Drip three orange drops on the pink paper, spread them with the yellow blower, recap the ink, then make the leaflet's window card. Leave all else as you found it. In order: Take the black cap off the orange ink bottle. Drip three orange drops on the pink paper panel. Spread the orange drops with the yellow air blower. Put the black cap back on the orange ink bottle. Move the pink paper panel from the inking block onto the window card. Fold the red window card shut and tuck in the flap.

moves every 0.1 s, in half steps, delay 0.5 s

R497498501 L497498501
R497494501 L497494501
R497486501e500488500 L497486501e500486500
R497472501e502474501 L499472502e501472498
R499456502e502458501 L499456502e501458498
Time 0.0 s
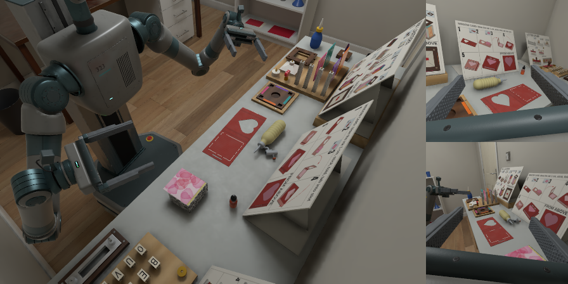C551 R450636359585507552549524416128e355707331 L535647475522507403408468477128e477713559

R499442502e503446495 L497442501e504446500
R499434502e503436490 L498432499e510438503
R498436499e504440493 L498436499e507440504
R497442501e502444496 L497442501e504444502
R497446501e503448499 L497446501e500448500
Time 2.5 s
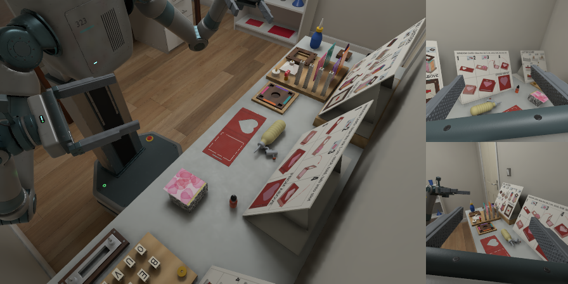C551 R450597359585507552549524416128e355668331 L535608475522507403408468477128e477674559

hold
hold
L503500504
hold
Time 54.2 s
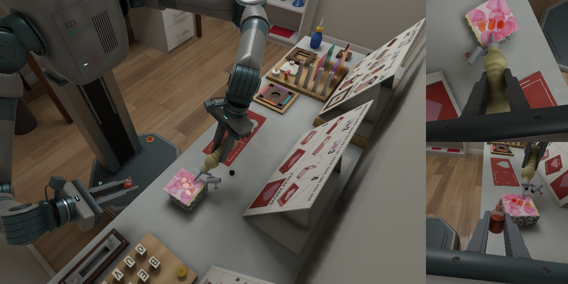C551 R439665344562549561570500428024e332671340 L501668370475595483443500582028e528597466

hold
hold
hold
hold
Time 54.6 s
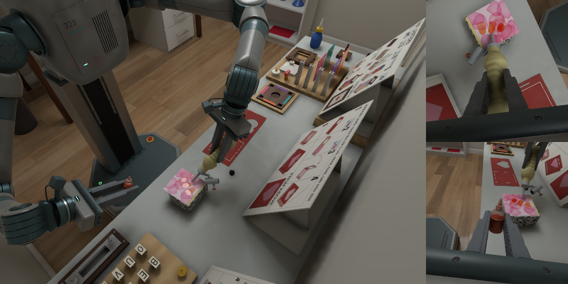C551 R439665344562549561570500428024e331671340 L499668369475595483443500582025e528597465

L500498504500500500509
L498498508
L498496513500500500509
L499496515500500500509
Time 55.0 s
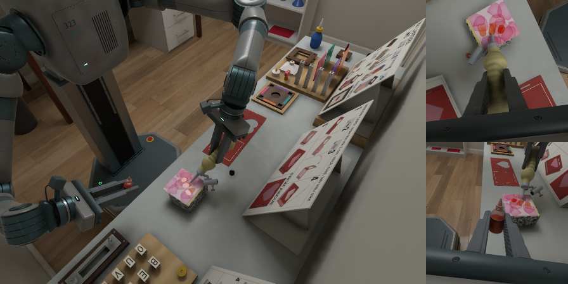C551 R439665344562549561570500428024e332671340 L499668368475595482443500582025e528597464

L498496517500500500509
L498498517500500500509
L498498517500500500509
L497498519500500500509
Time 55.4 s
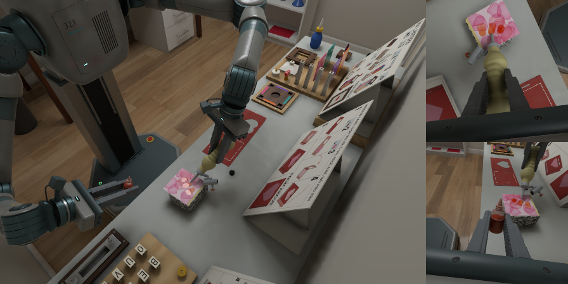C551 R439665344562549561570500428024e332671340 L499668369475595483443500582030e528597465

L497498519500500500509
L498498517500500500509
L499498515499500502509
L498498513
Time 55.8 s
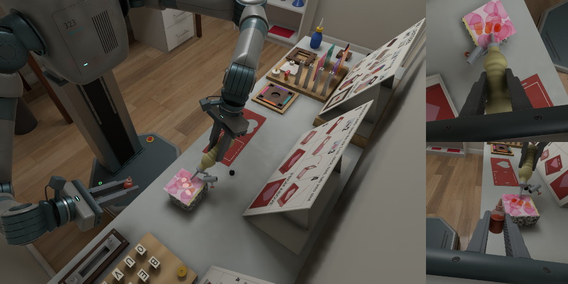C551 R439665344562549561570500428024e332671340 L499668371475595483443500582034e528597467

L500498509500500500509
hold
L500496504500500500509
hold
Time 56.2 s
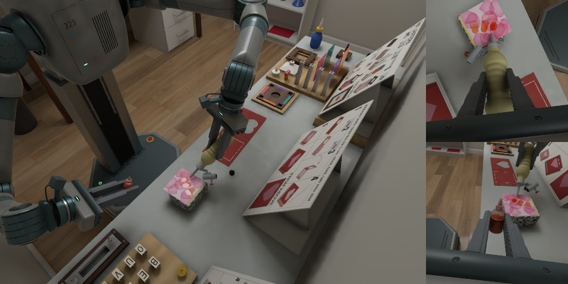C551 R439665344562549561570500428024e332671340 L498668374475595483443500582037e529597469

L498498504500500500509
L499498502
L499498502500500500490
L497498501
L496498500500500500490
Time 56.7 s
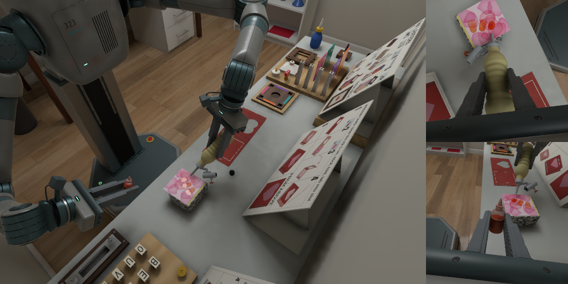C551 R439665344562549561570500428024e332671340 L498668375475595483443500582039e530597470

L494498499500500500490
L492498498500500500490
L490498497500500500490
L489496495500500500490
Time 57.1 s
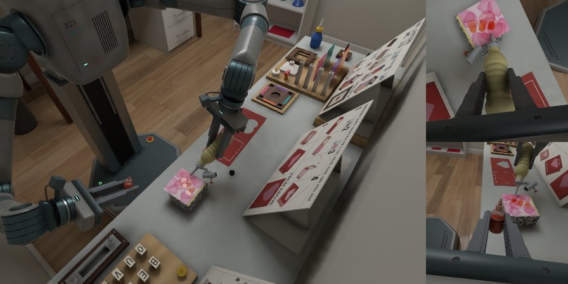C551 R439665344562549561570500428024e332671340 L498668375475595483443500582037e530597470

L491496496500500500490e496494489
L493496496498500499490
L494498499
hold
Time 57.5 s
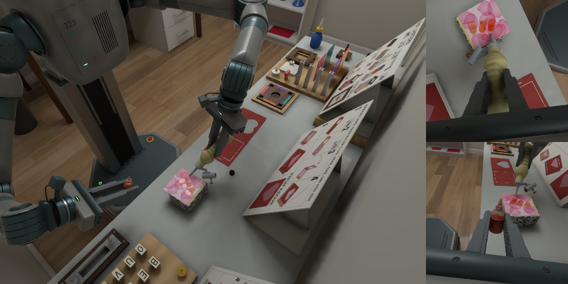C551 R439665344562549561570500428024e332671340 L497668374475595483443500582026e529597469

hold
hold
L519494516497498505509
L539488529494496508500
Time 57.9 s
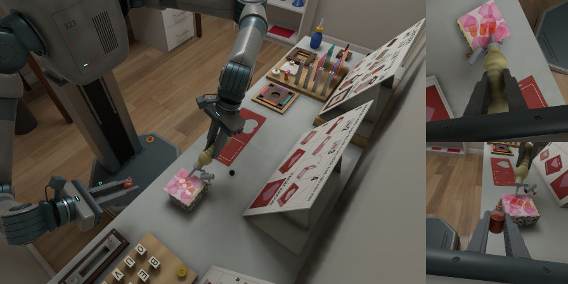C551 R439665344562549561570500428024e332671340 L496668373475595483443500582025e529596468

L572484549488494514509
L593486564485492517509
L606496573483490521509
L610510575481488520509e516540611
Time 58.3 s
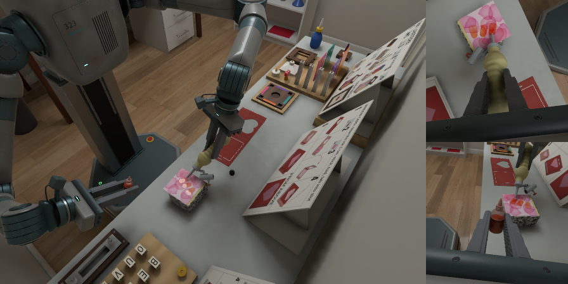C551 R439665344562549561570500428024e332671340 L495668373475595482443500582025e529596468

L613522574481488520509e509542603
L611530573481488520500
L612534576483488521509
L612534576481488520500
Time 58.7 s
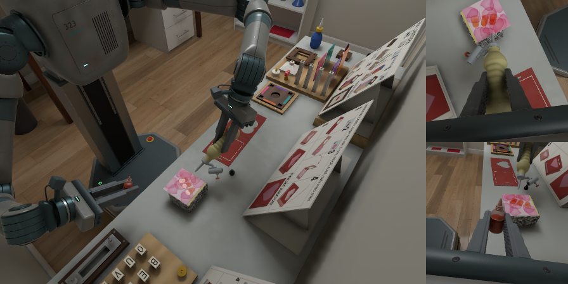C551 R439665344562549561570500428024e332671340 L505666379470592477441501581031e532599480

L612534576481488520509
L608536574481488520500
L594550563481488520509
L574564548483488521500
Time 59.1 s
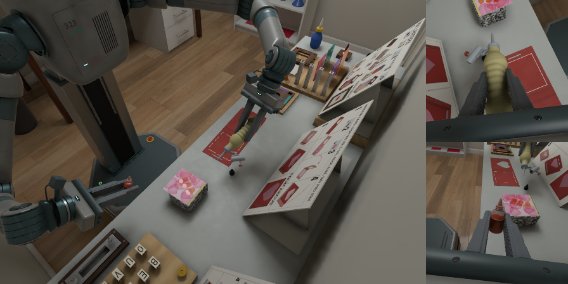C551 R439665344562549561570500428024e332671340 L524669391461585465436502576034e534606498

L544574529486490515509e487554487
L521572513490492511500
L504556504495496506509
L499536502
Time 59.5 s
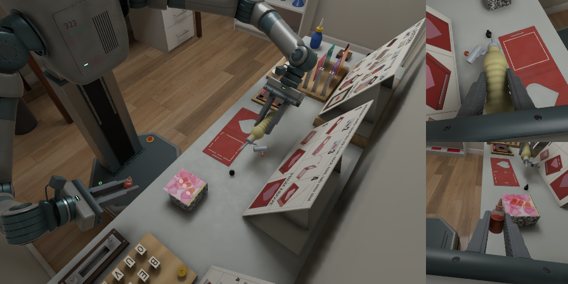C551 R440665344562549561570500428024e332671340 L540674402454577455431501572037e533614509

L497516501500500500509
L497504501501500498530
hold
hold
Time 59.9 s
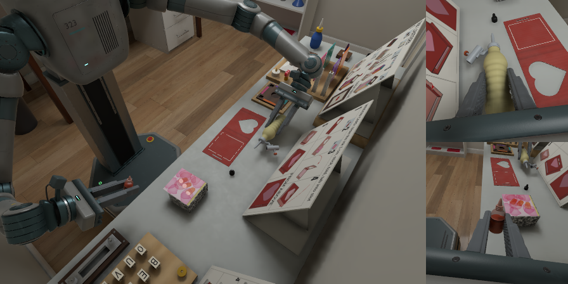C551 R440665344562550561570500428024e332671340 L553686410449566444426500567039e531623509

hold
hold
hold
hold
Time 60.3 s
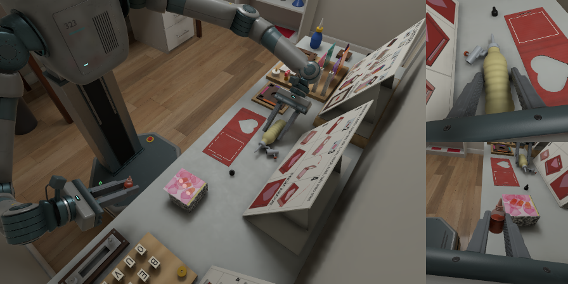C551 R440665344562549561570500428024e332671340 L553691410449564443426500567055e530626508

hold
L497498501
hold
hold
L504476506
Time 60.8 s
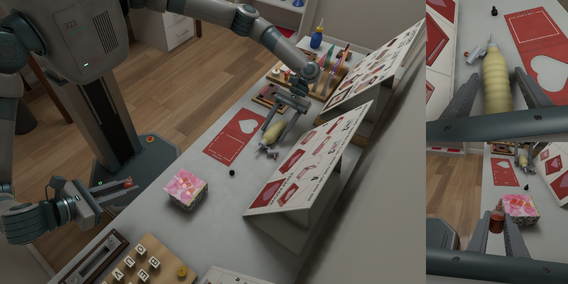C551 R440665344562549561570500428024e332671340 L553691410449565444426500567070e530626508

L509454513
L504430509504500496500
L490422497510500489500
L464432469521500481500
L439448443529500474500e517430479
L421464425534500468500
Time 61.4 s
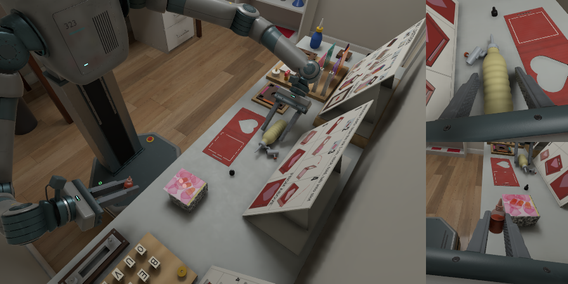C551 R440665344562549561570500428024e332671340 L553690410449565444426500567070e530626508

L415470420537500467497
L411478418537500467500
L413486419537500467495
L414496417536500464500e491436361
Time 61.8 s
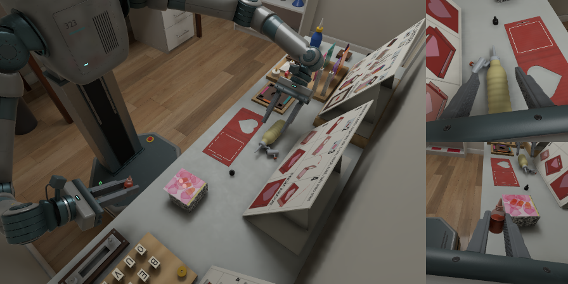C551 R440665344562549561570500428024e332671340 L551678409454572449426500567070e532619512

L414504417536500464495
L412510416538500465500
L415514420537498467495
L427514432530498470500
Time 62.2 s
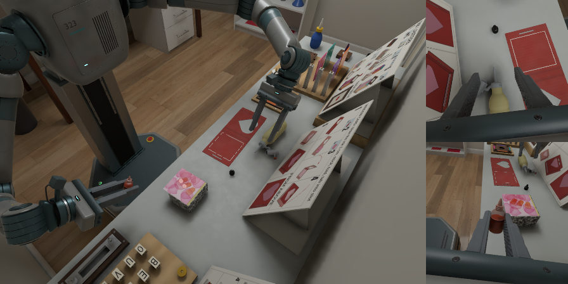C551 R440665344562549561570500428024e332671340 L537674395469589466426500567062e534607502

L444510447523500476494
L466504470
L484500487
hold
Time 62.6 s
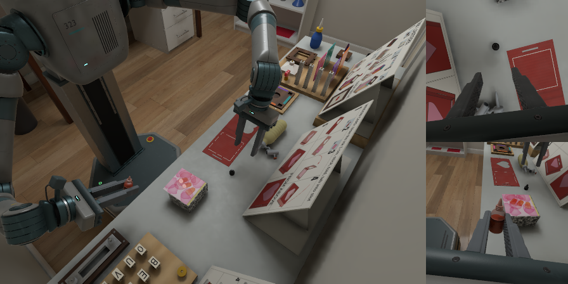C551 R440665344562549561570500428024e332671340 L522675380488598486426500567052e532597478

L498500504500500500500
hold
L499498502
L499506502
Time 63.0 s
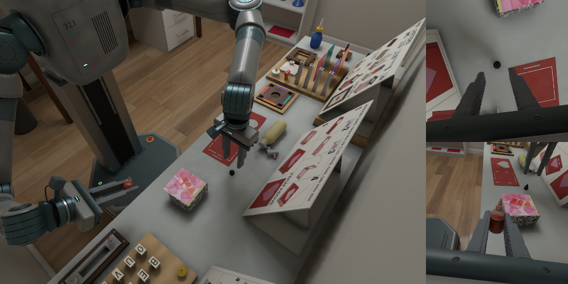C551 R439665344562549561570500428024e332671340 L514677371500600500425500567046e524593456

L499522502
L499546502e495524493
L499568502
L499574502
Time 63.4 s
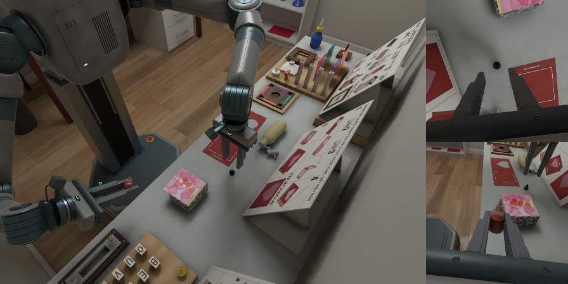C551 R440665344562549561570500428024e332671340 L513677371500600500425500567046e523593455

L499566502
L501548503
L499532502
L498518504
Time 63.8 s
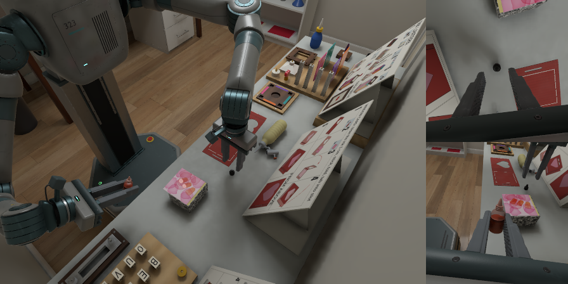C551 R439665344562549561570500428024e332671340 L513682371500600500425500567046e523595454

hold
hold
hold
L501498503500500500495
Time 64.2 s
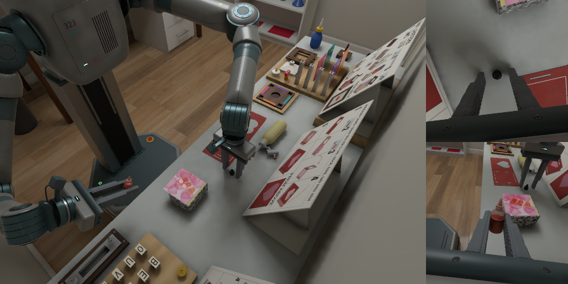C551 R439665344562549561570500428024e332671340 L513693371500600500425500567046e522602453

hold
L499498502500500500495
L499498502
L499498502500500500495
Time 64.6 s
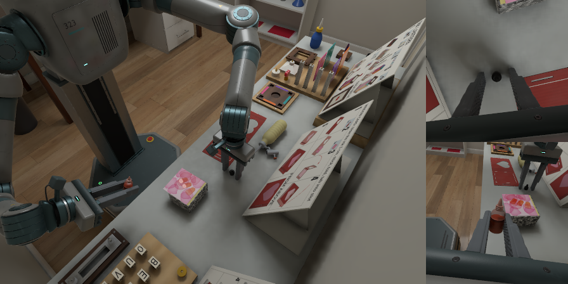C551 R439665344562549561570500428024e332671340 L513695371500600500425500567046e522604453

hold
L499498502500500500495
hold
L499498502500500500495
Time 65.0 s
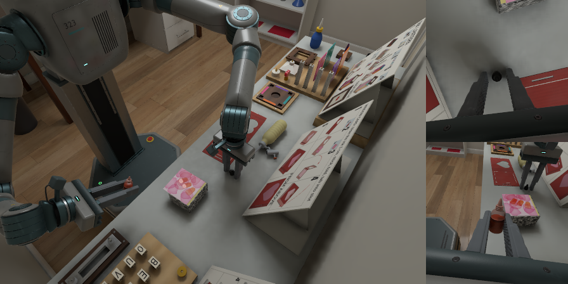C551 R439665344562549561570500428024e332671340 L513695371500600500425500567036e522604453

hold
L500498504500500500495
hold
L500498504498500499495
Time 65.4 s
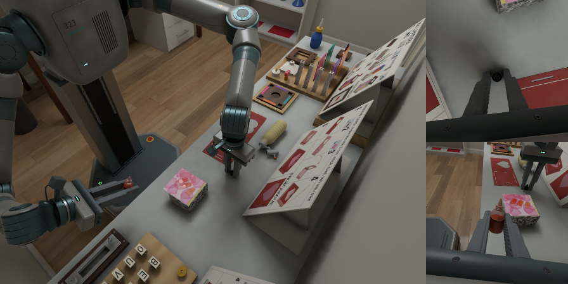C551 R439665344562549561570500428024e332671340 L513695371500600500425500567026e521604453

hold
L499498502500500500495
hold
hold
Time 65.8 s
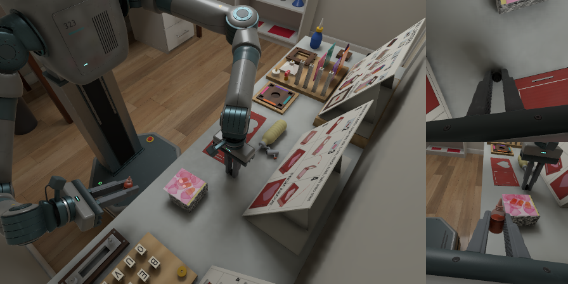C551 R439665344562549561570500428024e332671340 L513695371500600500425500567019e521604452

hold
hold
hold
hold
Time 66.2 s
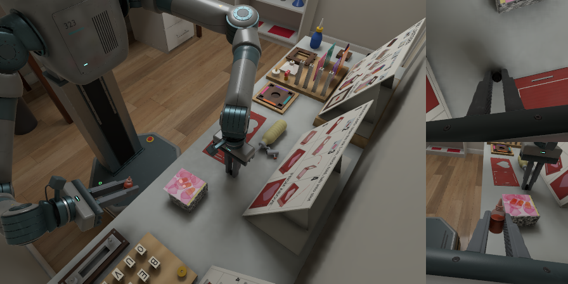C551 R439665344562549561570500428024e332671340 L513695371500600500425500567018e522604453

L501498503
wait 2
R517498502501498498504 L500470504498498499500
R538498499505496494500 L500438504498496499500
R572498495512494490500e582518496 L501400503500492500500e508440506
R596498492516492486500e608522498 L499380502502490501500e505428503
R615498488518492482500 L497370496502488501500e500422500
R622498489518492482500 L491372491500486500500e496428496
R624496488518492482500 L483384476500486500500e484440474
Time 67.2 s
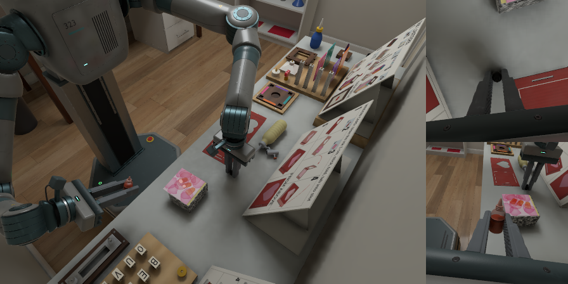C551 R440665344562549561570500428024e332671340 L513694371500600500425500566018e522603453

R624494488518492482500 L474396458500486500500e472448457
R623496487518492482500 L463416435500486500500e456462431
R622500489520492483500 L453432416500486500500e440468414
R621500491518492482500 L444446401500488500500
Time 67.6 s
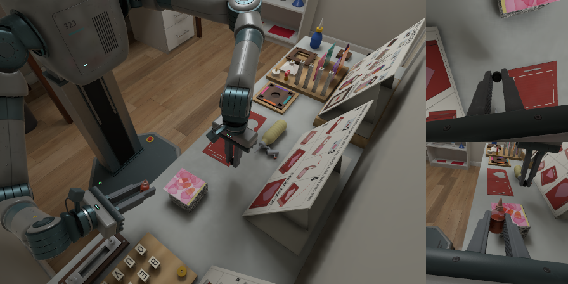C551 R454665342562539568573501432023e348674340 L513676371501600500422501562018e523592454

R616500500517494484500 L441454395500488500500
R596498519511496487500 L443472400498488499500
R571500538 L451492415498490499500
R540500536 L467504445
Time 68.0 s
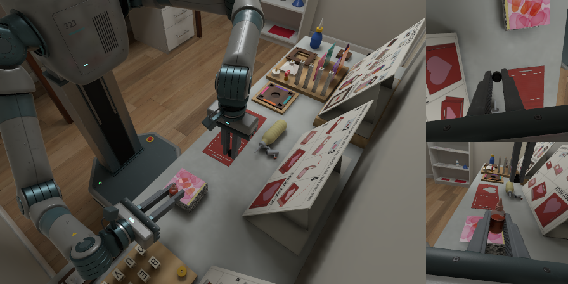C551 R475665340561524575577501437023e370674340 L510658364501600500417501556018e519582449

R520500523 L482502473498496499500
hold
L499498502
hold
